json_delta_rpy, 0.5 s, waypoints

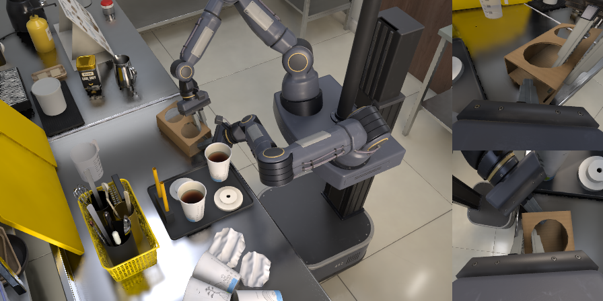R 449 -200 866, -10 41 -91, 97 25 0, 14. L 475 -153 818, 68 -47 -56, -57 -82 -1, 0. Base. Camera 831 863 2009, -27 -60 -75, -90 43 -2

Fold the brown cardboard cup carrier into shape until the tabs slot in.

{"right": {"position": {"x": -1.5, "y": -0.3, "z": -13.8}, "rotation": {"roll": 0.0, "pitch": -0.4, "yaw": 0.4}, "grip": 0.09}, "left": {"position": {"x": -1.0, "y": 1.1, "z": -9.2}, "rotation": {"roll": 0.6, "pitch": 1.8, "yaw": -0.3}}, "base": {"forward": 0.1, "left": -0.1, "turn_left": 0.0}}
